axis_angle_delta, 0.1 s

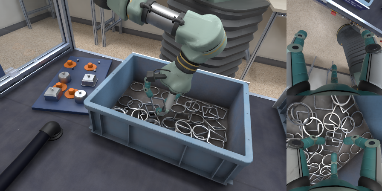R 291 -524 58, -24 -23 -94, -80 60 6, 51, tips 0 -34 136, 29 17 136, -29 16 136. L 481 108 377, 0 0 -100, 0 -100 0, 142, tips 0 82 147, 71 -41 147, -71 -41 147. Base. Camera 596 -815 443, -60 46 -65, 55 83 7

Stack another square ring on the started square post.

right position: -1.3 -0.7 2.8; rotation: 0.44 -0.61 -0.65 6.7; gripper: 3.4; thumb: 0.0 1.1 -0.5; index: -1.3 -0.8 -0.6; middle: 1.3 -0.7 -0.6
left position: 0.0 0.0 0.0
